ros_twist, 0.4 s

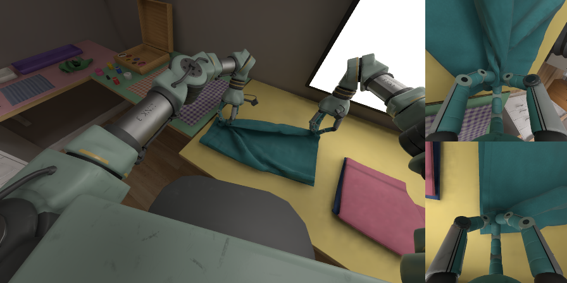R 582 -310 72, -26 6 -96, 64 76 -13, 2, tips 0 -10 144, 7 3 142, -7 4 142. L 555 64 58, -42 9 -91, -84 -43 34, 5, tips 0 12 143, 9 -4 142, -9 -3 142. Base. Camera 98 16 542, 56 14 -81, 24 -97 0

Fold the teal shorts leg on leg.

right_twist: {linear: {x: 0.011, y: -0.005, z: -0.038}, angular: {x: 0.03, y: 0.06, z: 0.00}}
right_gripper: {position: 0.017}
right_thumb: {thumb_x: 0.000, thumb_y: 0.000, thumb_z: 0.000}
right_index: {index_x: 0.000, index_y: 0.000, index_z: 0.000}
right_middle: {middle_x: 0.000, middle_y: 0.000, middle_z: 0.000}
left_twist: {linear: {x: -0.004, y: 0.002, z: -0.021}, angular: {x: 0.00, y: 0.00, z: 0.00}}
left_gripper: {position: 0.013}
left_thumb: {thumb_x: 0.000, thumb_y: 0.000, thumb_z: 0.000}
left_index: {index_x: 0.000, index_y: 0.000, index_z: 0.000}
left_middle: {middle_x: 0.000, middle_y: 0.000, middle_z: 0.000}
cmd_vel: {linear: {x: 0.000, y: 0.000}, angular: {z: 0.000}}
